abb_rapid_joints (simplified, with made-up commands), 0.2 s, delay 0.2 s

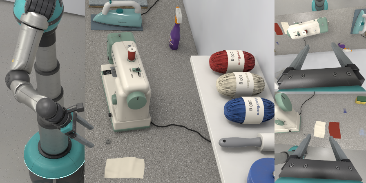R joints -24 29 72 97 -111 94 -46, 201 -545 255, 63 9 -77, 0 -99 -11, 66. L joints 129 8 -103 71 128 -97 61, 400 -26 571, 0 0 -100, 0 100 0, 80. Torso joints 537. Camera 197 -1517 1472, 11 70 -71, 99 -8 8
T_ROB_R: MoveAbsJ [-23.7,29.0,72.4,97.4,-110.6,93.8,-45.8], v10, fine, tool0;
T_ROB_R: g_MoveTo 65.8;
T_ROB_L: MoveAbsJ [129.1,8.3,-102.9,70.9,128.5,-97.1,60.6], v10, fine, tool0;
T_ROB_L: g_MoveTo 80.0;
Set_torso [537.4];

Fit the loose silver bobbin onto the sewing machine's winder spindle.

T_ROB_R: MoveAbsJ [-24.6,23.6,62.7,99.1,-114.4,88.4,-54.0], v300, fine, tool0;
T_ROB_R: g_MoveTo 46.2;
